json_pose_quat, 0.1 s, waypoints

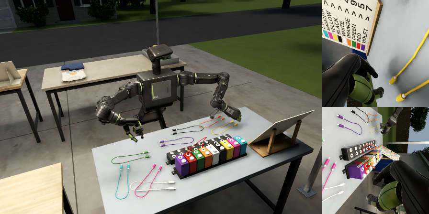R 614 -346 256, 64 25 -72, -37 93 0, 12, tips 15 28 124, 15 66 125, 7 43 74, -10 40 66, -22 39 59. L 459 446 54, -18 68 -71, -97 -26 0, 13, tips 15 -27 124, 15 -67 126, 6 -43 74, -10 -40 66, -22 -39 59. Base. Camera 1495 -566 935, -81 32 -49, 39 92 -4
{"right": {"position": [0.614, -0.346, 0.256], "rotation": [0.365, -0.174, 0.912, 0.070], "gripper": 0.012, "thumb": [0.015, 0.028, 0.124], "index": [0.015, 0.066, 0.125], "middle": [0.007, 0.043, 0.074], "ring": [-0.010, 0.040, 0.066], "little": [-0.022, 0.039, 0.059]}, "left": {"position": [0.459, 0.446, 0.054], "rotation": [0.234, -0.733, 0.563, 0.301], "gripper": 0.013, "thumb": [0.015, -0.027, 0.124], "index": [0.015, -0.067, 0.126], "middle": [0.006, -0.043, 0.074], "ring": [-0.010, -0.040, 0.066], "little": [-0.022, -0.039, 0.059]}, "base": [0.000, 0.000, 0.000]}

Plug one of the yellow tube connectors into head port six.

{"right": {"position": [0.614, -0.347, 0.256], "rotation": [0.364, -0.170, 0.913, 0.069], "thumb": [0.015, 0.027, 0.123], "ring": [-0.010, 0.041, 0.066], "little": [-0.021, 0.039, 0.058]}, "left": {"position": [0.459, 0.446, 0.044], "rotation": [0.251, -0.717, 0.571, 0.312], "thumb": [0.015, -0.026, 0.125], "index": [0.014, -0.067, 0.126], "little": [-0.021, -0.039, 0.059]}, "base": [0.000, 0.000, -0.001]}
